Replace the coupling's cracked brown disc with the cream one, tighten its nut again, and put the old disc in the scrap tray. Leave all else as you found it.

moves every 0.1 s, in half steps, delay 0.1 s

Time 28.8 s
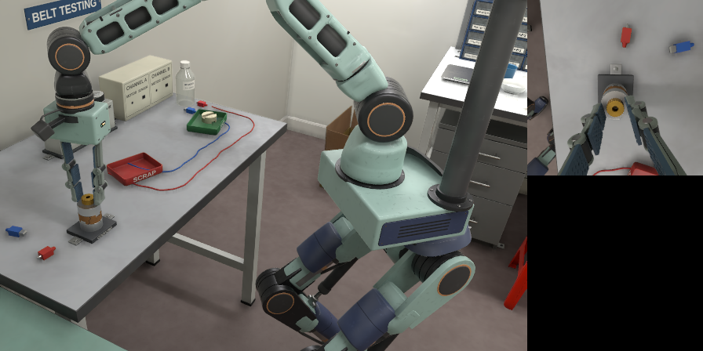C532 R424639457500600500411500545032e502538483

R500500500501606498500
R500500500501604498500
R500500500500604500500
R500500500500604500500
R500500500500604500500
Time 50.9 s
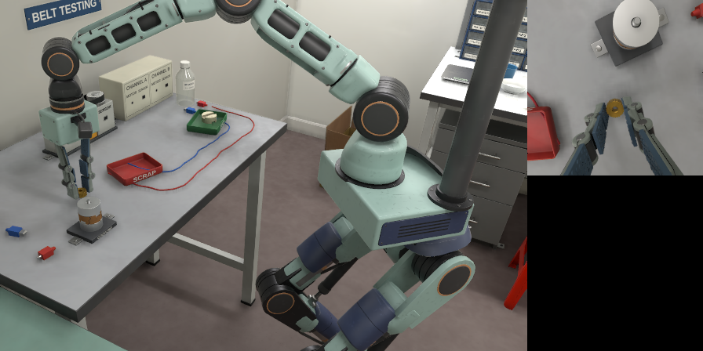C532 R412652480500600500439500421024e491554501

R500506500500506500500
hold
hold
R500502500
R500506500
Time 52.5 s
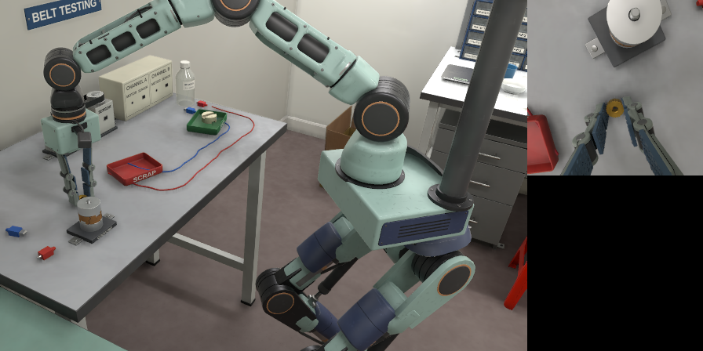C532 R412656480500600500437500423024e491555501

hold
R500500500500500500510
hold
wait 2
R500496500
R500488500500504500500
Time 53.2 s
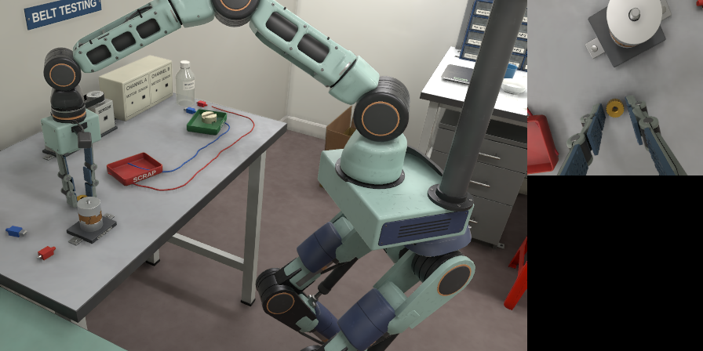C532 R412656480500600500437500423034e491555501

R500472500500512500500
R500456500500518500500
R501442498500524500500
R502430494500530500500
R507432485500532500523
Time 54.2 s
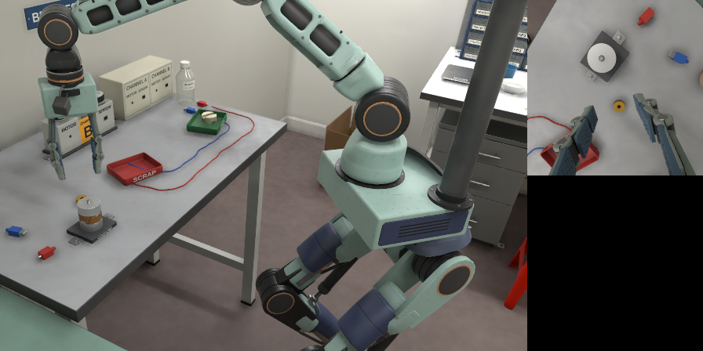C532 R418634469500600500408500461057e499541492

R533514441499532497500
R523526457501528498500
R513532475500524500500
R506534489500516500500
R501532498500508500500
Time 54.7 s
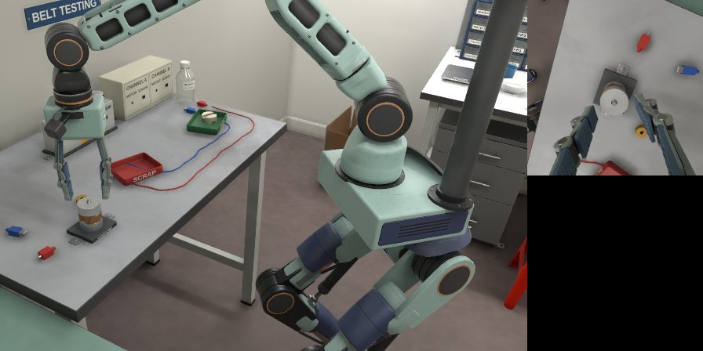C532 R424639457500600500401500487057e500539486

R499526502500504500500
R501516503
hold
hold
R498500499500500500481
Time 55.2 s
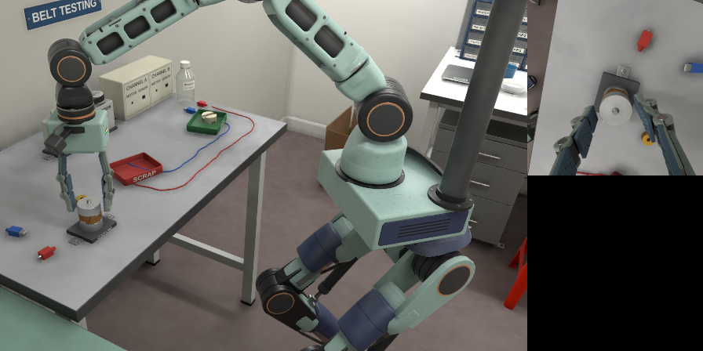C532 R424644457500600500400500490057e499541486

hold
R500500500
hold
hold
hold
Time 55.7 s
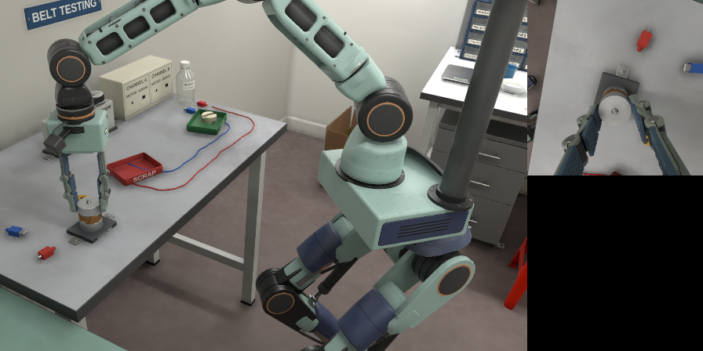C532 R424644457500600500400500490042e499541486

R500500500500500500494
hold
hold
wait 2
R500490500
R500478500
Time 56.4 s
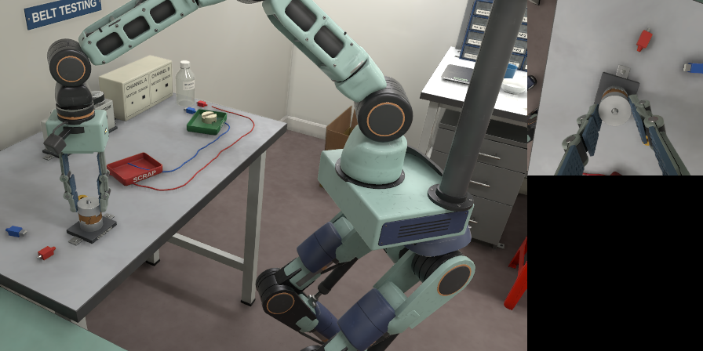C532 R424644457500600500400500490042e499541486

R500462500
R502454501
R508456507500504500500
R517466518500508500500
R532478536498518499500
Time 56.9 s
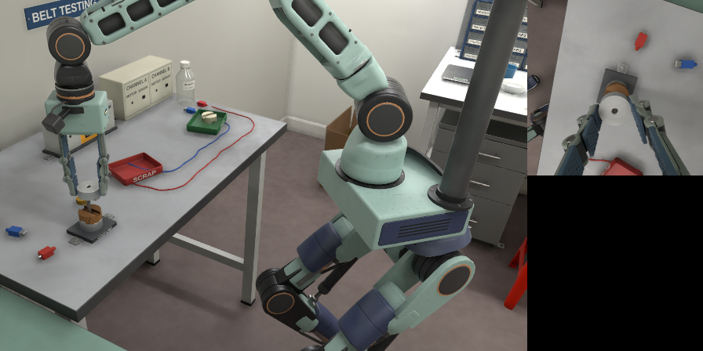C532 R426633459500600500400500493042e504536487

R546488551498526499500
R554498558500530500500
R556508559501532498500
R548524552501534498500
R536540542501534498500
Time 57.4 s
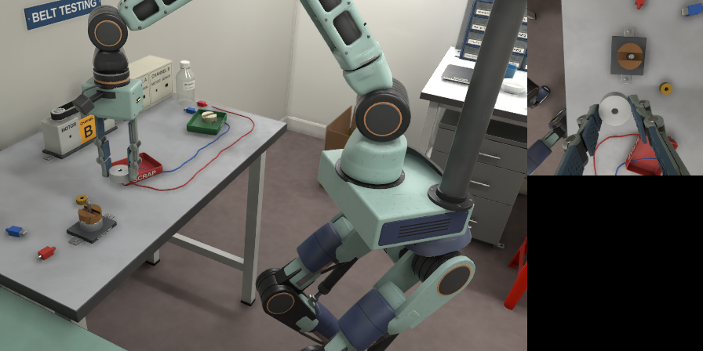C532 R440635474500600500402500522042e516526492

R521556524501532498500
R512568515501532498500
R506564506500526500500
R504552501502518501500
R500536500502512501500
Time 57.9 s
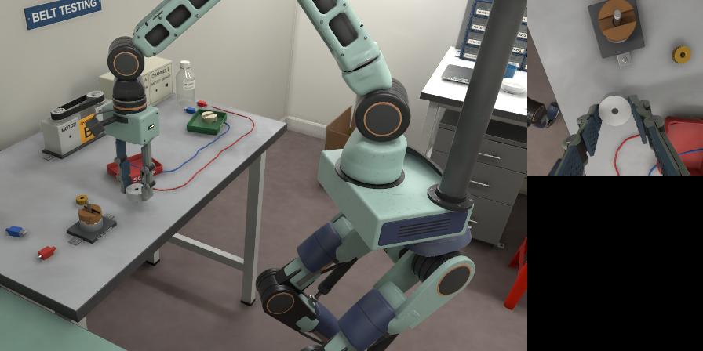C532 R443651477500600500411500546042e512529492

R500524500500506500500
R500514500
R500512500
hold
hold
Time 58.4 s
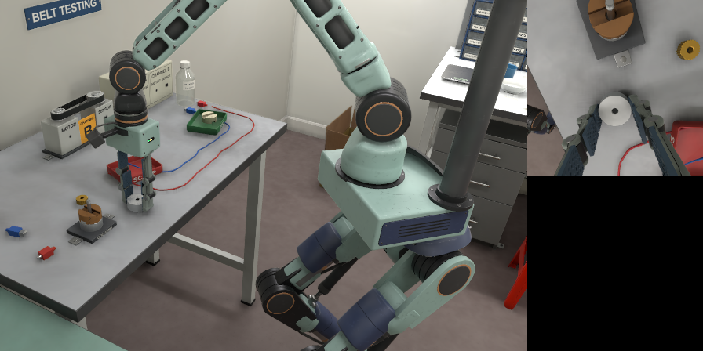C532 R443655477500600500413500549042e510531491

R500500500
hold
hold
hold
R500500500500500500513
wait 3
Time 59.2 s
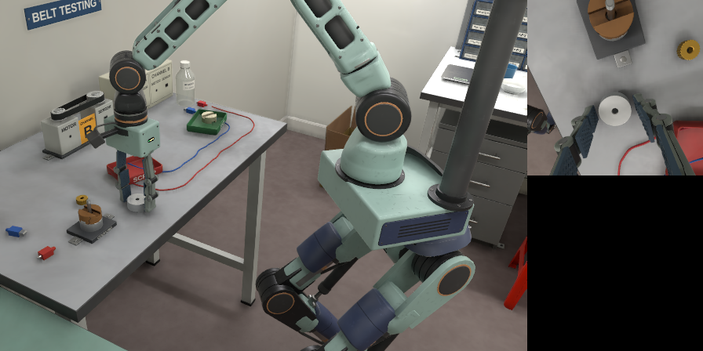C532 R443655477500600500413500549055e510531491

hold
R500494500
R500484500
R500464500500502500500
R500444500
R494428494500502500500
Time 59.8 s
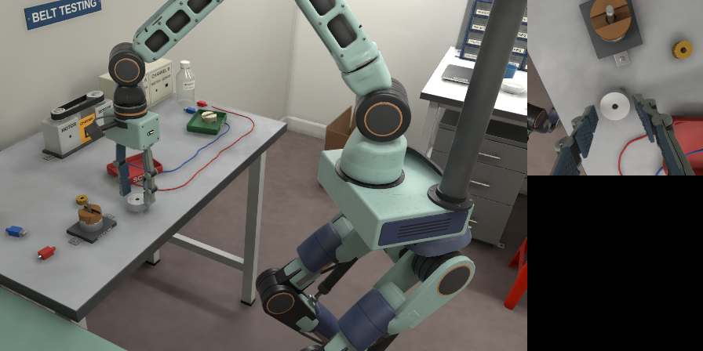C532 R443647477500600500413500550055e513528491

R488424485500502500500
R475438473500504500500
R463460460
R449484445501502498500
R440498435500502500500
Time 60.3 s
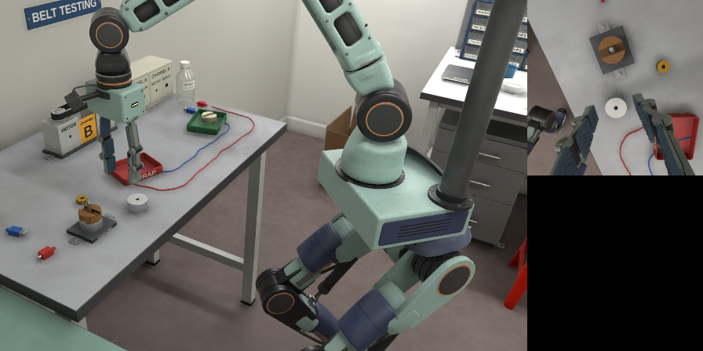C532 R435633469500600500415500552055e512528487

R442510436500504500500
R452520448
R469534466499502502500
R484546484499502502500
R495548496
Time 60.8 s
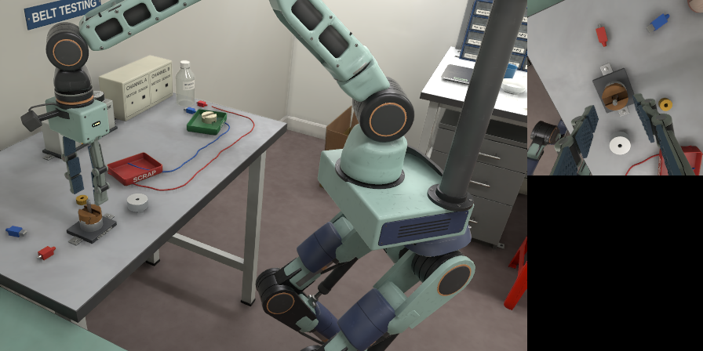C532 R424642457501600500416500554055e501538481

R498544499
R500534500
R500524500500502500500
R500512500
hold
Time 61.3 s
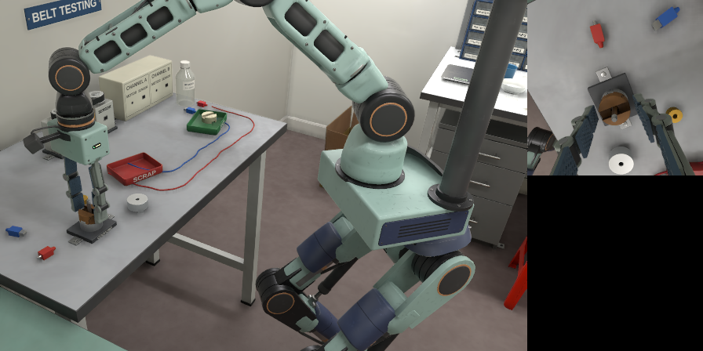C532 R424649457500600500417500555055e499541481

hold
R500500500500500500482
hold
hold
hold
hold
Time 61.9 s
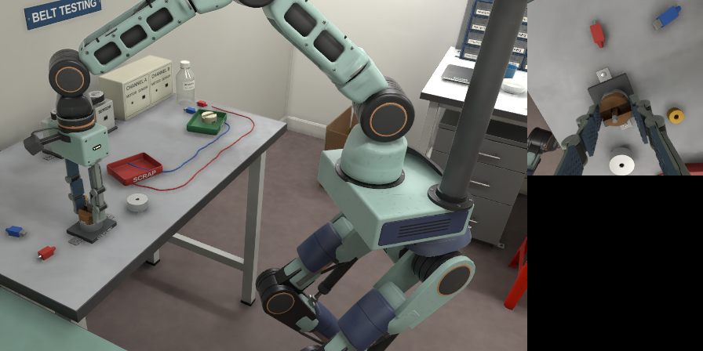C532 R424649457500600500417500555043e499541481

hold
R500500500499500502494
hold
hold
hold
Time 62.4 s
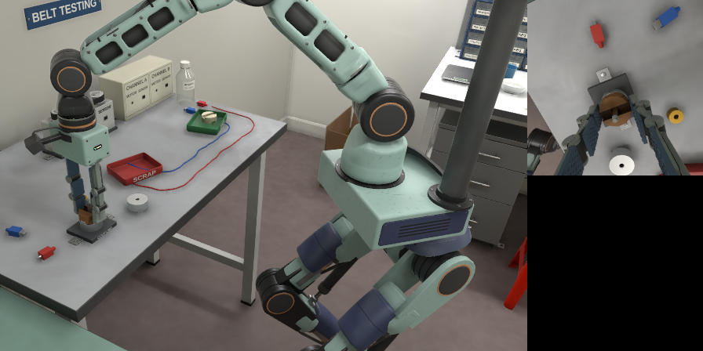C532 R424649457500600500417500555042e499541481

hold
R500490500
R500476500
R500458500
R500446500
R499446504501498498500
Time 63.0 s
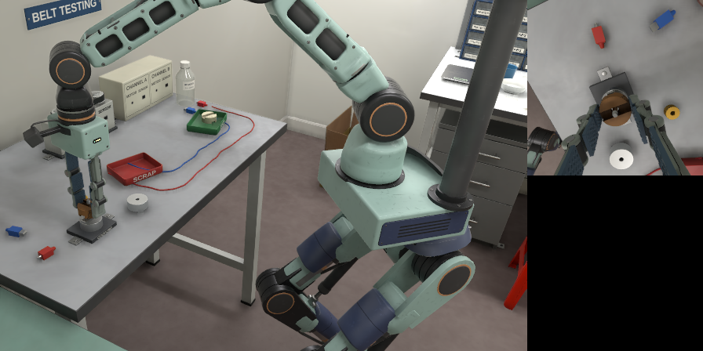C532 R424640457499600500417500555042e502538481

R501456511501494498500
R504470531500488500500
R507480553500480500500
R509490573498472499500
R512496584500466500500
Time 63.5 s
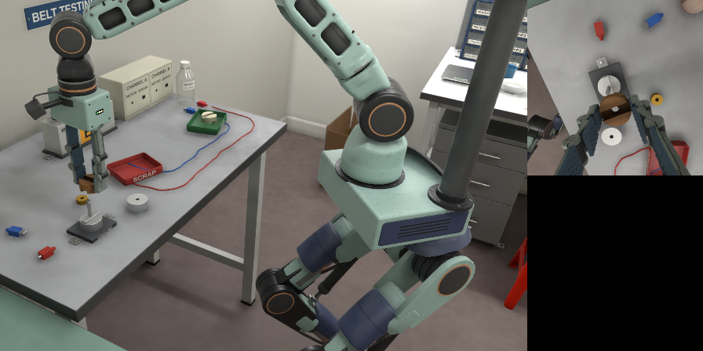C532 R425633465500600500411500545042e505534487

R513500591500466500500
R513500591500466500500
R513502593501464498500
R512500591500464500500
R511504586500466500500
